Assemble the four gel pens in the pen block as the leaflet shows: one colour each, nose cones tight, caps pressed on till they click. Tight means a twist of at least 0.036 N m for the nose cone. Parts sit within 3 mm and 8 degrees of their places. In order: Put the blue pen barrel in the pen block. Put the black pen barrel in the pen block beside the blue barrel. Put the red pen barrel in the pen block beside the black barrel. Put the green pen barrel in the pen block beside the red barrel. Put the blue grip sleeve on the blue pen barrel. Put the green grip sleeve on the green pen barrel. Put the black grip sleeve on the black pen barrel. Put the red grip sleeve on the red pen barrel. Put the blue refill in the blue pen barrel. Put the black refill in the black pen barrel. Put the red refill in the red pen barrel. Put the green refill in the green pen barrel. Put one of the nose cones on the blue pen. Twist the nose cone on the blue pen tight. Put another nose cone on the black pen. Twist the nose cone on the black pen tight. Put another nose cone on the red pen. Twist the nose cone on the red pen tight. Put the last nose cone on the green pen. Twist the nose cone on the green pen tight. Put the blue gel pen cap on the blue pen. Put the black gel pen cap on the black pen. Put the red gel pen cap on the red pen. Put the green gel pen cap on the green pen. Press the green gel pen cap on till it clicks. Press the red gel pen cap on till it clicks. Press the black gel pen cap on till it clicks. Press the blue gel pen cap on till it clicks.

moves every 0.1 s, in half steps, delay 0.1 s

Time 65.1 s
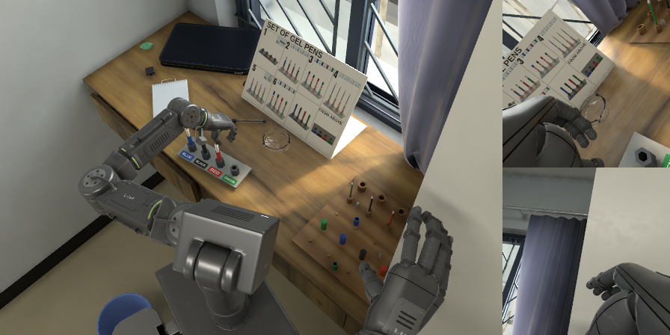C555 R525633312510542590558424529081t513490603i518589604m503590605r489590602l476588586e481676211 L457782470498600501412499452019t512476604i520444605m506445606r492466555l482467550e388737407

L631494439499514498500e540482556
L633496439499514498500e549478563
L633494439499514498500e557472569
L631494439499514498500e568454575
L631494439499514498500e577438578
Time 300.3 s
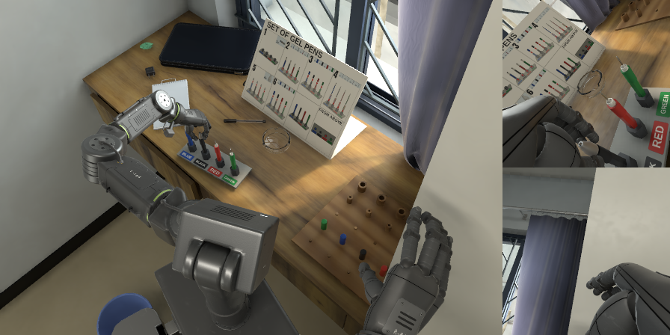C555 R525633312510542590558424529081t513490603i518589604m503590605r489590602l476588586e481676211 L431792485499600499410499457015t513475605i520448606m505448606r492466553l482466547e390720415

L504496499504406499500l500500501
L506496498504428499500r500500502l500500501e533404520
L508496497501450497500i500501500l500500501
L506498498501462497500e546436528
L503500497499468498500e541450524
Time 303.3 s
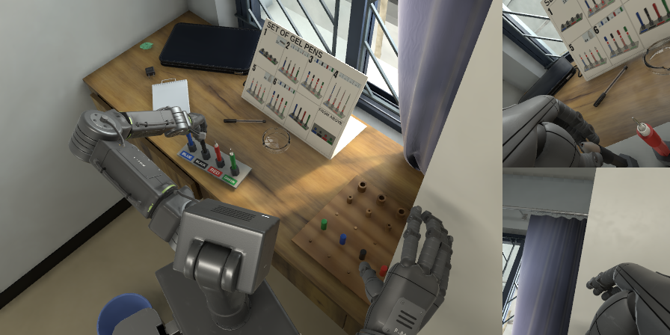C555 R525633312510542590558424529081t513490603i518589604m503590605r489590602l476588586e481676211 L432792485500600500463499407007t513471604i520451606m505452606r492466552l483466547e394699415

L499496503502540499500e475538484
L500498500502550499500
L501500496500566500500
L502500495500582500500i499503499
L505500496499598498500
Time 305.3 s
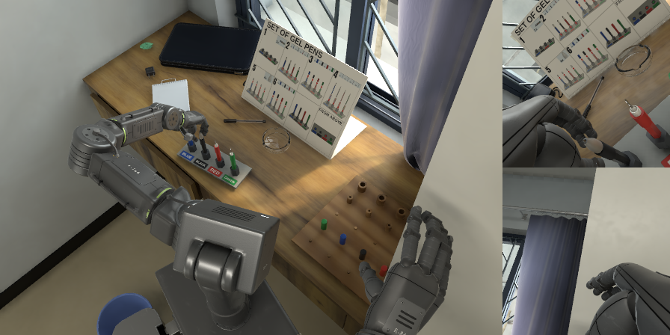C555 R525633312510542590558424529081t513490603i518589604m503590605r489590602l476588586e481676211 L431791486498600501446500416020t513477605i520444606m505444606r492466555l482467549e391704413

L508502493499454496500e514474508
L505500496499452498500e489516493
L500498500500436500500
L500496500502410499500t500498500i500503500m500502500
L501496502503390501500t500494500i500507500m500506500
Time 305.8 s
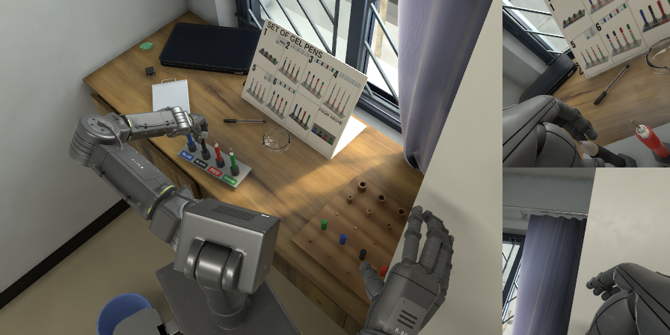C555 R525633312510542590558424529081t513490603i518589604m503590605r489590602l476588586e481676211 L432792485500600499485499401019t513476605i520445606m505444606r492466555l482467550e391705413

L503496503503382501500i500507500
L503496501503406501500t500494499i500508499m500506499
L502498499503444501500t500494499i500508499m500506499
L501498497501476502500t500499500i499502500m500506500
Lt500497499i499502499m500501500
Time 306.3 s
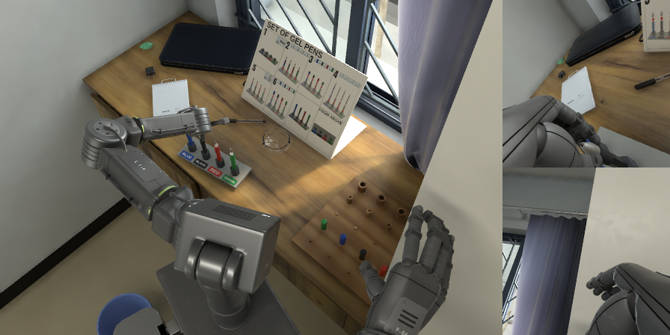C555 R525633313510542590558424529081t513490603i518589604m503590605r489590602l476588586e481676211 L432791485500600500541500409006t512471605i521453606m505452605r492466555l482467550e393710417

Lt501495499i499502499m500500499r500500499l500500499
Lt501494498r500500498l500500498
hold
L502498499500518500500t501496499i499503499r500500498l500500498
L502498499500542500500
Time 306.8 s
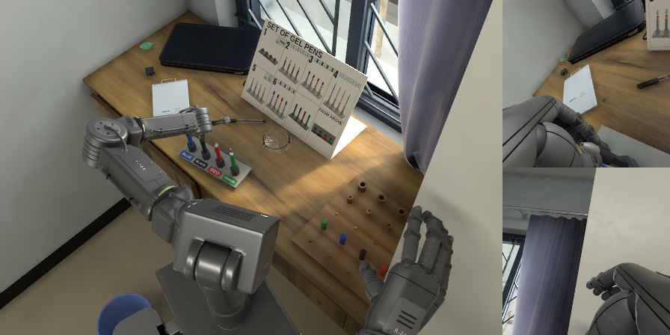C555 R525633312510542590558424529081t513490603i518589604m503590605r489590602l476588586e481676211 L432791485500600500542500409007t513471604i521452606m506451605r492466553l482467548e394711418

L499500498500576500500
L499500496500606500500
L499498496500604500500e487462477
L499496498502582499500
L500496500502560499500
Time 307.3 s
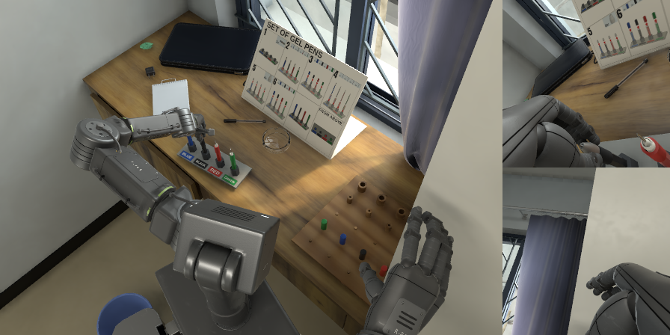C555 R525633312510542590558424529081t513490603i518589604m503590605r489590602l476588586e481676211 L432792485499600499485499401007t513471605i520452606m506451605r492466552l482467547e391706414

L500498500500546500500
L500498500500542500500e528462518
L500498500502540499500
L498496501502542499500
L498498501502556499500e458572473
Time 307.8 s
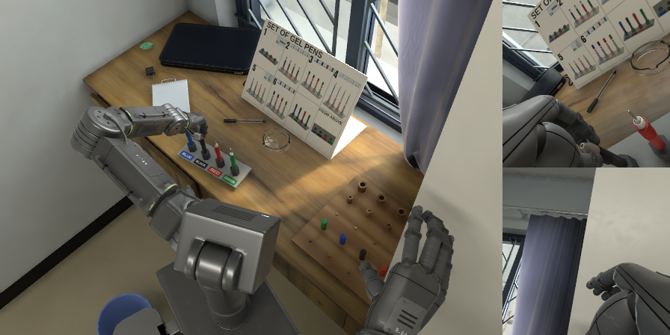C555 R525633312510542590558424529081t513490603i518589604m503590605r489590602l476588586e481676211 L431791485499600500451500413007t513471605i520452606m506451605r492466552l482467547e394700415

L502498499500572500500
L503500497499588498500
L506500498499604498500
L506500498499622498500
L506498498500634500500
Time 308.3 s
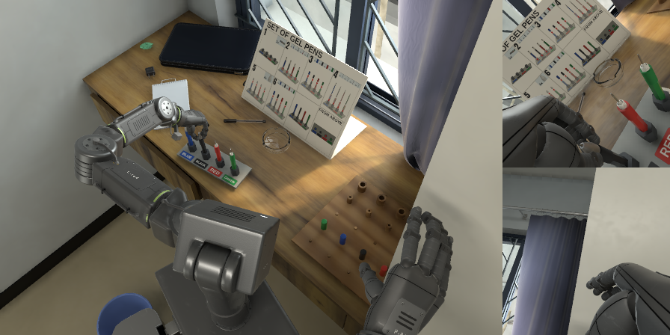C555 R525633312510542590558424529081t513490603i518589604m503590605r489590602l476588586e481676211 L431792486500600500409500458007t513471605i520452606m506451605r492466552l482467547e389720413

L504498499500634500500t499497499
L504496501t500499500i500501500
L502496499500532500500t500501500i500499500m500499500
L501496497498466501500i500498500m500498500
L498498494498420501500t500502500i500498500m500497500
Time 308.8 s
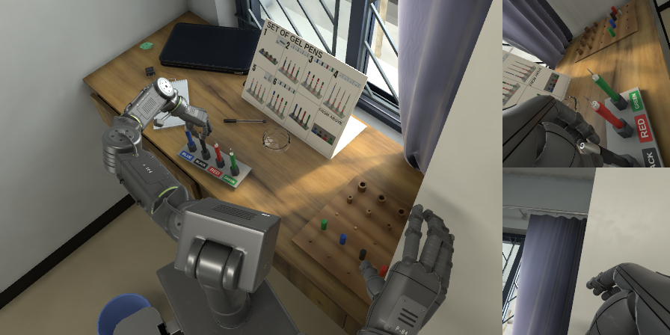C555 R526633313510542590558424529081t513490603i518589604m503590605r489590602l476588586e481676211 L432792486500600500400500508009t513472605i521451606m506450605r492466552l482467547e398724422

L498498494500392500500t500502500i500497500m500497500
L501496496502382499500t500505500i500494500m500495500
L501496497502386499500i500494499r500500502l500500501
L504494499502396499500
L504496499502408499500i499499499l500500501
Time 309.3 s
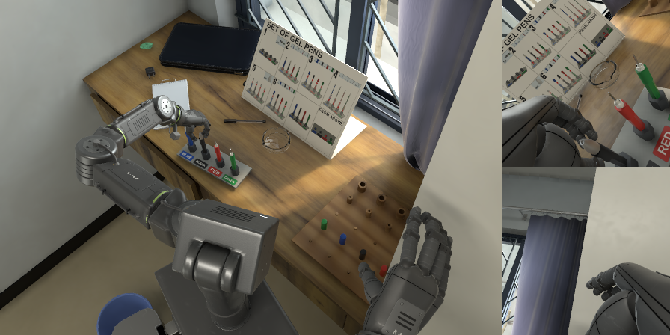C555 R525633312510542590558424529081t513490603i518589604m503590605r489590602l476588586e481676211 L431792485499600499419499441019t513477605i521445606m506445605r492466553l482467547e388718412

L506496498504426499500r500500502l500500502e537398525
L508500497501442497500e545416530
L509500495501452496500e524456514
L506500494499456496500
L503498497499454498500
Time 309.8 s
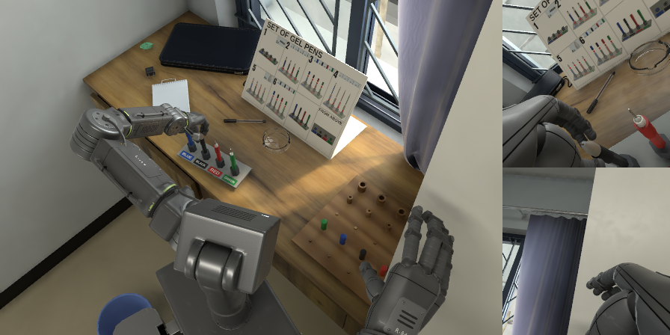C555 R525633312510542590558424529081t513490603i518589604m503590605r489590602l476588586e481676211 L432792485500600499459499409020t513477605i520444605m506445605r492466556l482467550e393700415

L500498500500434500500
L501498502503410501500t500497499m500501500
L503496503503390501500t500494499i500503500m500505500
L503494503503382501500t500494500
L503496501503408501500i500503500m500505500
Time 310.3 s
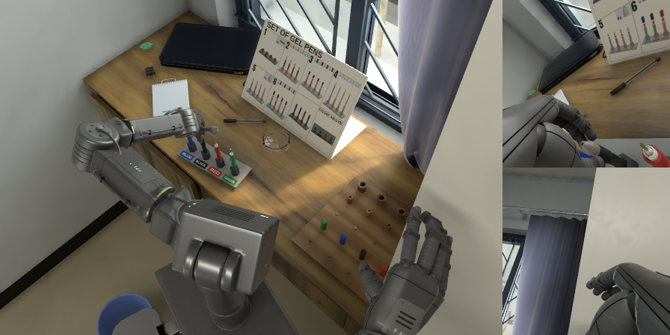C555 R525633312510542590558424529081t513490603i518589604m503590605r489590602l476588586e481676211 L432791485501600499520499402013t513473604i520446605m506448605r492466556l482467550e391709415

Lt500497500i500504500m500505500
Lt500496500m500505500
Lt500499500i500504500m500501500
Li500499500m500501499
Lt500495499i500501500m500502499r500500499l501500499
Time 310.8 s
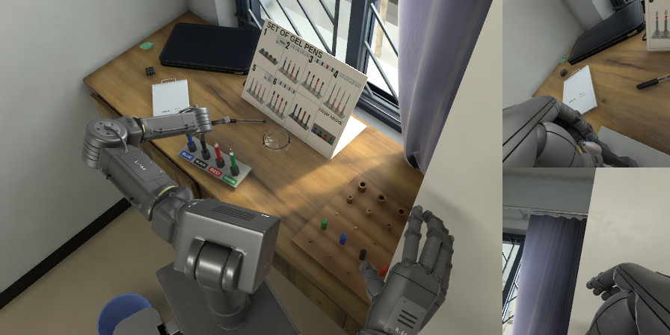C555 R525633312510542590558424529081t513490603i518589604m503590605r489590602l476588586e481676211 L432791485500600500542500409008t513472605i520450605m506452606r492466556l482467550e394711418

Lt500495498r500500498
L501500497500518500500m499503499l500500498
L501500497500544500500i500503499r500500498
L501500497500580500500t500496499
L501500496498608501500r499499498e478470470
